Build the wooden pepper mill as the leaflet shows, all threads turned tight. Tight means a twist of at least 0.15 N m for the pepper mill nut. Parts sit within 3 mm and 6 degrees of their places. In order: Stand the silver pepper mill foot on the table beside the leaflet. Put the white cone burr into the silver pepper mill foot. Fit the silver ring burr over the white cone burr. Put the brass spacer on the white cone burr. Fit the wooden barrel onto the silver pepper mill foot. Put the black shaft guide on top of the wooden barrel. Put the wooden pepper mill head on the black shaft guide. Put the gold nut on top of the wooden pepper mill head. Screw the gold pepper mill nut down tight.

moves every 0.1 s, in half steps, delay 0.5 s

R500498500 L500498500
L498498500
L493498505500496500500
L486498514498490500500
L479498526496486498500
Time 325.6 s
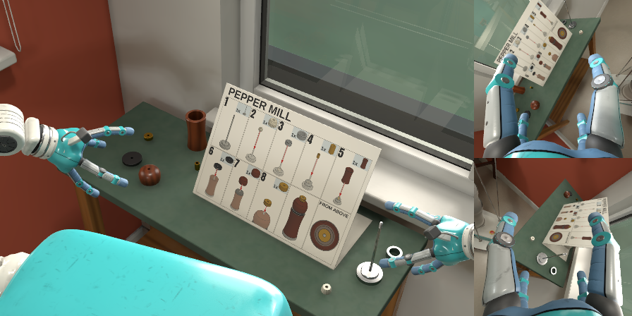C542 R576713433433553552563502578126t500427623i572500623m500572623r428500623e603729350 L439698470574561527543487411126t500573623i573500623m500427623r427500623e331671432

L470496535495480495500
L461498542493474495500e487520488
L456500549493470495500e487526492
L451500553491468493500e485528490
L445506554487466490500e485534490
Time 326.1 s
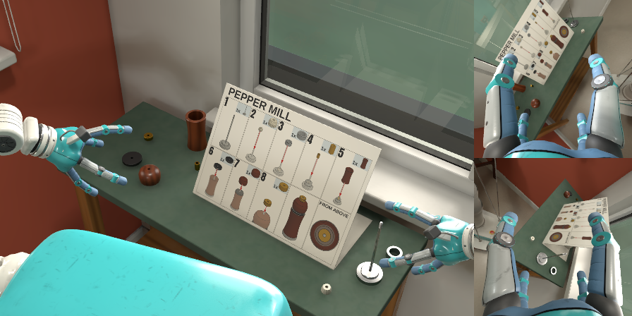C542 R576713433433553552562502578126t500427623i572500623m500572623r428500623e603729350 L437698473573561530547486413126t500573623i573500623m500427623r427500623e330671431

L443510556485464488500e487540494
L447514554486464486500e488546501
L453518553484466486500e491546507
L458522549482468486500e495546511
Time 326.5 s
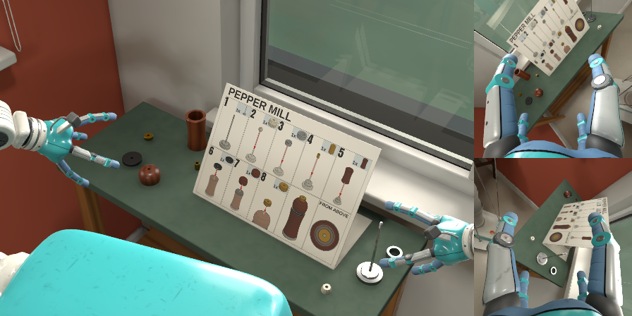C542 R576713433433553552562502578126t500427623i572500623m500572623r428500623e603729350 L428698483569560541563480425126t500573623i573500623m500427623r427500623e327677428

L466528544482472486500e498542514
L475528539484476486500e500542516
L482528534485478488500e506538521
L488526529487482490500e506530519
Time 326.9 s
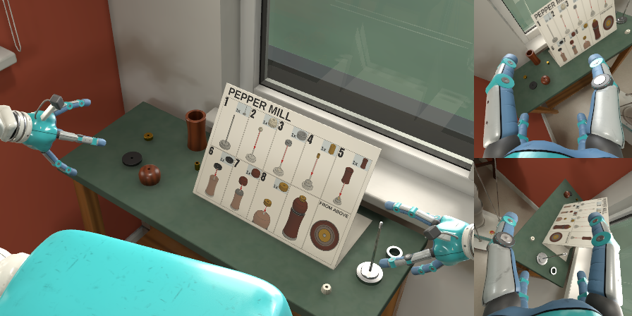C542 R576713433433553552563502578126t500427623i572500623m500572623r428500623e603729350 L416701495562559552577465447126t500573623i573500623m500427623r427500623e324686428

L495524524487486492500e508526521
L498518518491490495500e506520517
L499512512494492497500e505514513
L499506506496496498500e503508506
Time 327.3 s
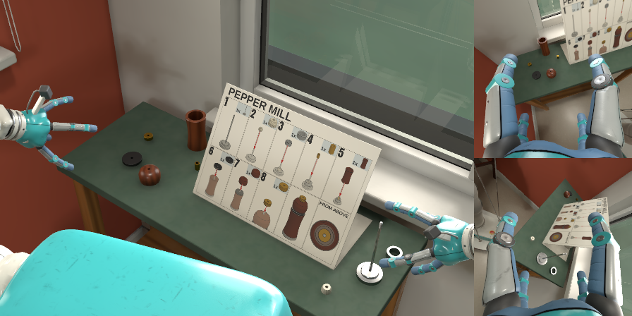C542 R576713433433553552563502578126t500427623i572500623m500572623r428500623e603729350 L409707505558560556581451469126t500573623i573500623m500427623r427500623e324695432

Le502502504
hold
hold
hold
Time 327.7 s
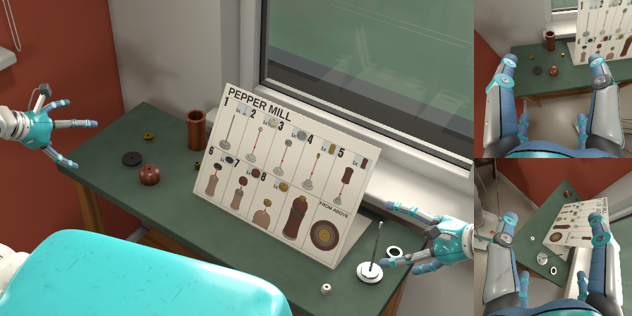C542 R576713433433553552563502578126t500427623i572500623m500572623r428500623e603729350 L408713510555562556581445481126t500573623i573500623m500427623r427500623e326700435

hold
hold
L500496498
hold
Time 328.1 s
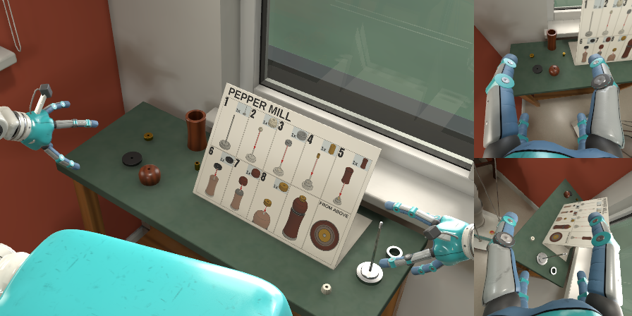C542 R576713433433553552562502578126t500427623i572500623m500572623r428500623e603729350 L408713511555562556581444483126t500573623i573500623m500427623r427500623e326700436

L498496498
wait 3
B500500495
B502500482
R500498496 L502496498 B504500464
B504499448
L504498502 B505498440
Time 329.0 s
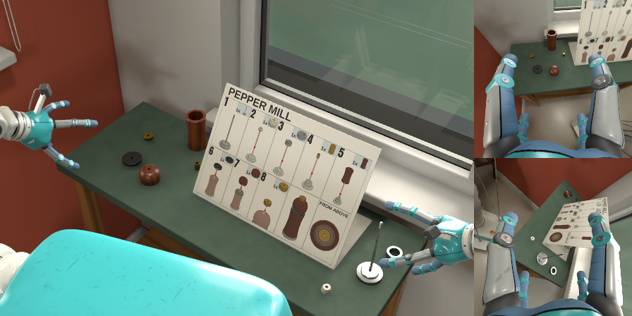C542 R576713433433553552562502578126t500427623i572500623m500572623r428500623e603729350 L408713511555562556581444483126t500573623i573500623m500427623r427500623e326700436

B506497440
R500498500 B505496449
B503495463
L498498498 B502493482
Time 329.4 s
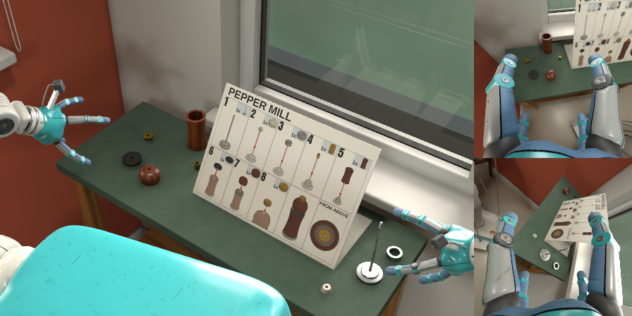C542 R581713424438553558569502572126t500427623i572500623m500572623r428500623e600729339 L421713516560562551579444476126t500573623i573500623m500427623r427500623e332700449

hold
R498496502 L496498498
hold
hold
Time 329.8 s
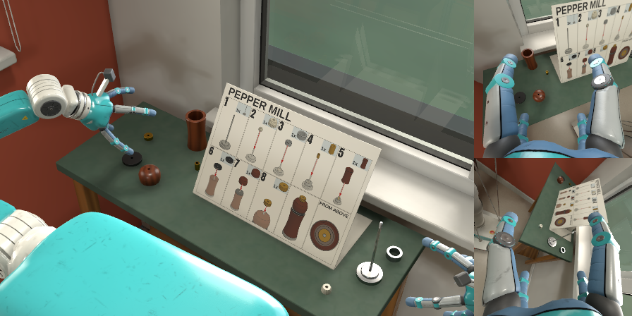C542 R587713407448553567580502561126t500427623i572500623m500572623r428500623e593730320 L443713524567562541574444464126t500573623i573500623m500427623r427500623e345699471

hold
R497498508496508503500t500506500i494500500m500494500r506500500 Lt500494500i494500500m500506500r506500500 B500500500
R494500517489516507500t500512500i488500500m500488500r512500500 Lt500488500i488500500m500512500r512500500
R490504533485522508500t500511500i489500500m500489500r511500500 Lt500489500i488500500m500512500r512500500
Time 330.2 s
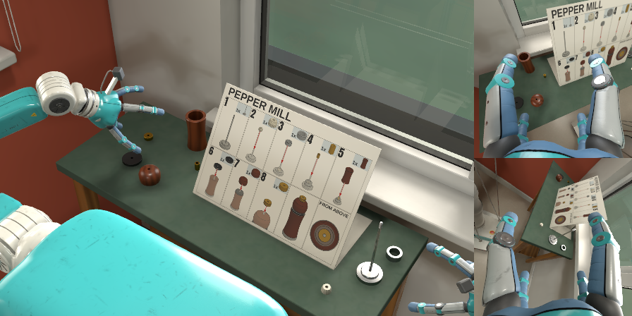C542 R587713407448553567580502560126t500427623i572500623m500572623r428500623e593729320 L444713524567562540574444463126t500573623i573500623m500427623r427500623e345700472

R489506545483526510500t500509499i490500499m500490499r510500499 Lt500491500i489500500m500511500r511500500
R488506551483528510500t500506500i490500500m500490500r510500500 Lt500494500i489500500m500511500r511500500
R488508551483530510500t500505500i489500500m500489500r511500500 Lt500495500i489500500m500511500r511500500
R488508551484530512500t500505500i488500500m500488500r512500500 Lt500495500i489500500m500511500r511500500
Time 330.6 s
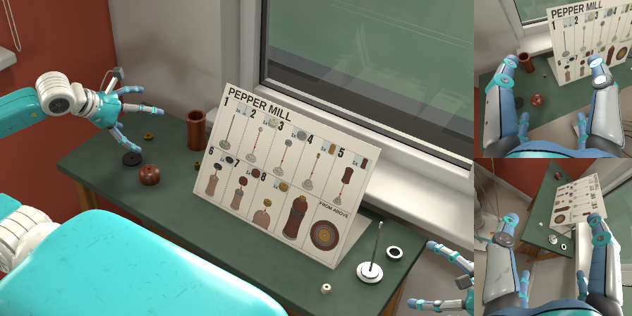C542 R587713409451554568583506555119t500434624i566500624m500566624r434500624e593728320 L444713524567562540574444463120t500567624i567500624m500434624r434500624e346700472

R488508553486530512500t500506500i489500500m500489500r511500500 Lt500494500i489500500m500511500r511500500
R488508553487532510500t500508500i489500500m500489500r511500500 Lt500492500i489500500m500511500r511500500
R488508551487532510500t500508500i488500500m500488500r512500500 Lt500491500i488500500m500512500r512500500
R488510551488532513500t500509500i488500500m500488500r512500500 Lt500491500i488500500m500512500r512500500
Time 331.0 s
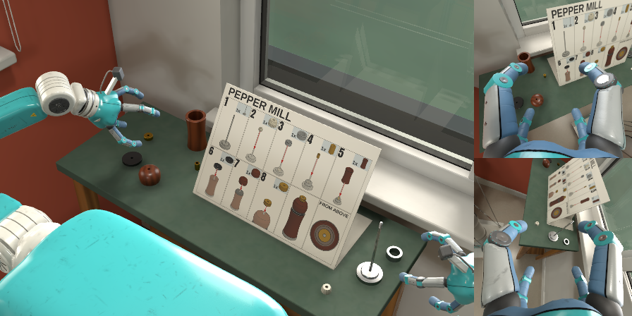C542 R584715420461561569592519535096t500444623i553500623m500553623r447500623e597722323 L444713524567562540574444463096t500556624i553500624m500447624r447500624e345700472

R488510551490532513500t500508500i488500500m500488500r512500500 Lt500492500i488500500m500512500r512500500
R488510553491534511500t500511500i487500500m500487500r513500500 Lt500489500i487500500m500513500r513500500
R488510553493534511500t500512500i489500500m500489500r511500500 Lt500488500i494500500m500506500r506500500
R488510553493534511500t500512500i494500500m500494500r506500500 Lt500487499i494500499m500506499r506500499
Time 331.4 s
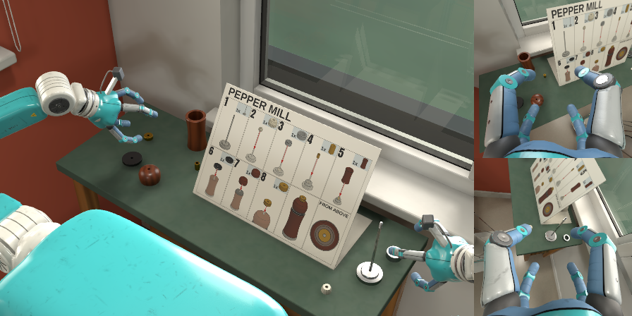C542 R582718432472565570595530510075t500452623i540500623m500540623r460500623e600716330 L444713524567562540574444463074t500548624i540500624m500460624r460500624e345700472

R488510551495534511500t500513500i496500500m500496500r504500500 Lt500495499
R488512553495534511500t500504499i493500498m500493498r507500498 Lt500492497i484500494m500516494r516500494
R488514553494534513500t500512495i479500491m500479491r521500491 Lt500497500i499500500m500501500r501500500
R488514551497532512500t500502499i497500499m500497499r503500499 Lt500497501
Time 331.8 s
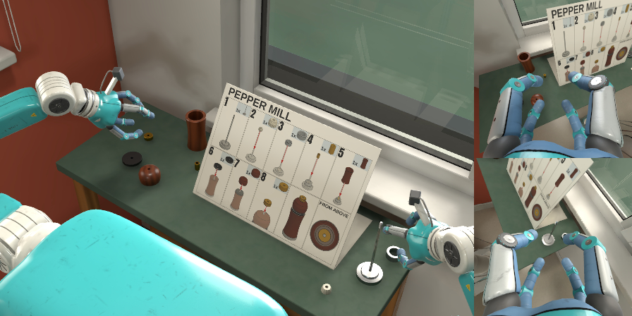C542 R579721444483568571591538485048t500465623i526500624m500526624r474500624e602715342 L444713524567562540574444463049t500535624i527500624m500473624r473500624e345700472

R488516547499532510500t500509497i491500495m500491495r509500495 Lt500498501
R492516533499526508500t500499503i511500504m500511504r489500504 Lt500493497i490500496m500510496r510500496
R494512519499518506500i509500503m500509503r491500503 Lt500499500i501500500m500499500r499500500
R497506508t500497502 Li503500501m500497501r497500501
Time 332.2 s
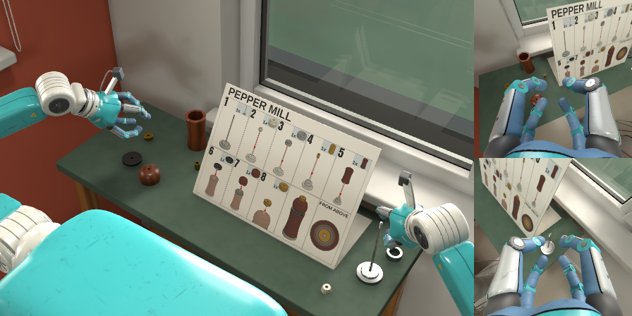C542 R577724455495571570581545461027t500476622i516500621m500516621r484500621e602716356 L444713524567562540574444463030t500526622i518500621m500482621r482500621e345700472

R498500502502502502500
hold
R498498498500500500500
L500500500
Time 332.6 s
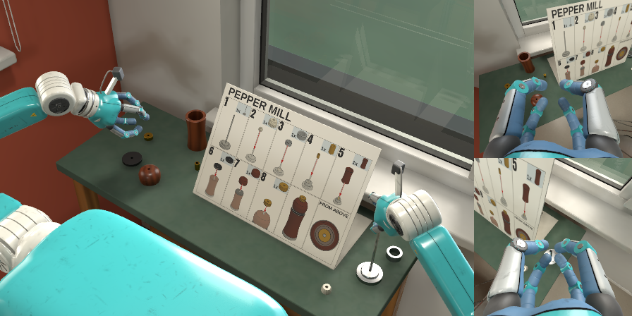C542 R575728463504572569569548446025t500480623i518500622m500518622r482500622e600719366 L444713524567562540574444463026t500521621i517500621m500483621r483500621e345700472

R496508498 L501510510500498500500
R494520499 L503522523500496500500
R496528500 L507542543502494498500
R500530500 L509560561502492498500
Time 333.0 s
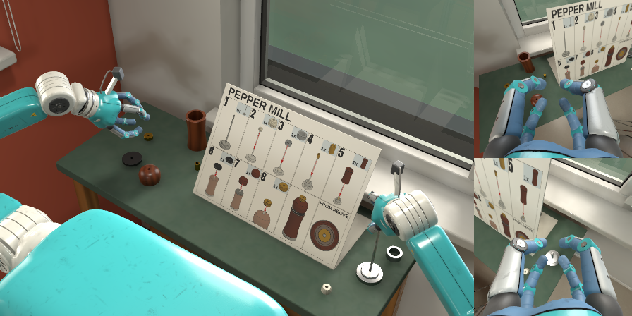C542 R575729464504572569568549445029t500479623i521500623m500521623r479500623e600719366 L444713524567562540574444463034t500524623i523500623m500477623r477500623e345700472

R500532500 L512570570502492498500
R500532498 L518574571502492498500
R500528498 L524578567502492498500
R500520498t500504500i497500500m500497500r503500500 L533578560502492498500
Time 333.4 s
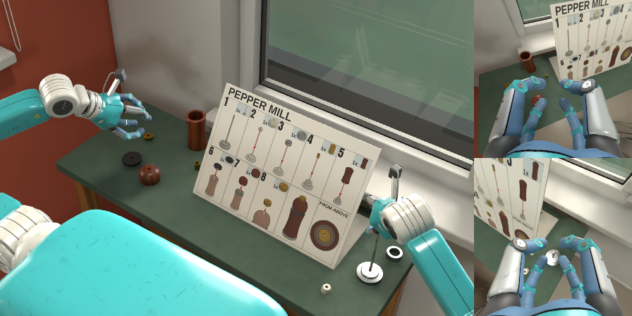C542 R574733464504572569568549445029t500479623i521500623m500521623r479500623e599722365 L445718530566562542575444465034t500524623i524500623m500476623r476500623e347701474

R498510500i496500500m500496500r504500500 L544578552502492498500
Rt500504500 L557578541504492498500
R500498498t500504500i496500500m500496500r504500500 L567574526504492498500
Rt500504500i496500500m500496500r504500500 L573568515502492496500
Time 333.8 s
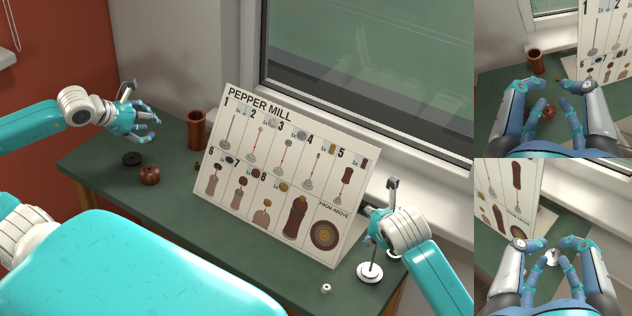C542 R575740463504572569568549445029t500479623i521500623m500521623r479500623e598725363 L449735545565560547576443469034t500524623i524500623m500476623r476500623e354712481

Rt500504500i496500500m500496500r504500500 L566556504502494496500
Rt500504500i496500500m500496500r504500500 L555544497502496498500
Rt500504500i496500500m500496500r504500500 L537530494
Rt500504500i495500500m500495500r505500500 L521522494502498498500
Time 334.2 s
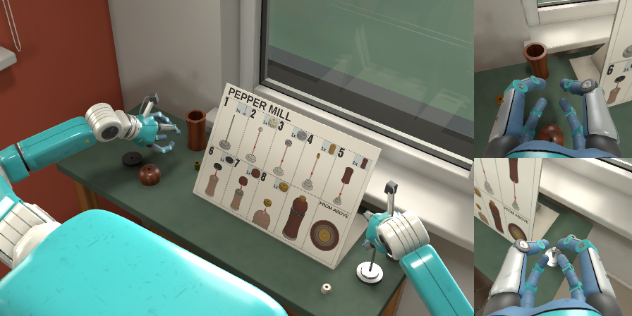C542 R574742464504572569568549445021t500483623i518500623m500518623r482500623e598726363 L461753555562558552577443472034t500524623i524500623m500476623r476500623e368728486

Rt500505500i495500500m500495500r505500500 L509510495
Rt500499500i495500500m500495500r505500500
Rt500499500i500500499m500495500r505500500
Ri500500499m500499500r505500500
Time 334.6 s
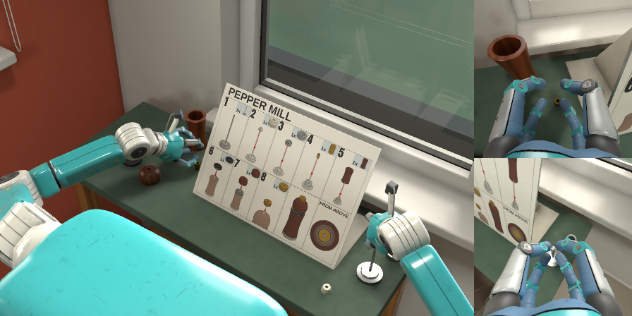C542 R575742464504572569568549445012t500488623i513500623m500513623r487500623e598726363 L473764556562557554577442474034t500524623i524500623m500476623r476500623e380738487

Rt500507498i493500497m500495497r505500497
Rt500510495i487500494m500489493r510500493
Rt500510495i486500493m500488493r511500492
hold
